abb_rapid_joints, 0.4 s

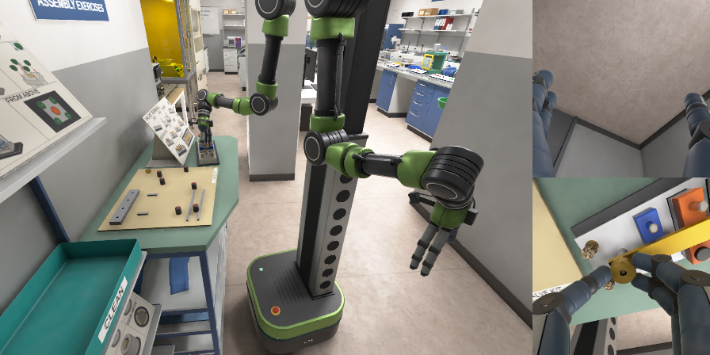R joints 47 1 90 38 -107 71, 373 -439 99, 0 0 -100, -38 -93 0, 19, tips 0 -18 145, 12 19 146, -12 16 147. L joints 100 0 110 -44 -108 -94, -59 576 209, -4 6 -100, -95 -33 2, 126, tips 0 75 145, 12 -74 147, -12 -74 147. Torso joints 834. Base. Camera 447 871 649, -26 -82 -51, -96 29 2
T_ROB_R: MoveAbsJ [47.1,1.2,90.1,37.8,-106.8,71.5], vmax, fine, tool0;
T_ROB_R: g_MoveTo 18.7;
T_ROB_R: Set_thumb [0.0,-18.1,145.3];
T_ROB_R: Set_index [11.5,18.8,146.4];
T_ROB_R: Set_middle [-11.5,16.5,146.7];
T_ROB_L: MoveAbsJ [99.9,-0.3,110.1,-43.7,-107.6,-94.1], vmax, fine, tool0;
T_ROB_L: g_MoveTo 126.1;
T_ROB_L: Set_thumb [0.0,75.2,145.4];
T_ROB_L: Set_index [11.5,-74.1,146.5];
T_ROB_L: Set_middle [-11.5,-74.1,146.5];
Set_torso [833.5];
Set_base [0.0,0.0,0.0];

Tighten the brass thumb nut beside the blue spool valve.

T_ROB_R: MoveAbsJ [47.3,-6.6,98.5,38.2,-79.8,105.5], vmax, fine, tool0;
T_ROB_R: g_MoveTo 0.0;
T_ROB_R: Set_thumb [0.0,-4.2,138.7];
T_ROB_R: Set_index [11.5,6.7,141.8];
T_ROB_R: Set_middle [-11.5,4.5,141.3];
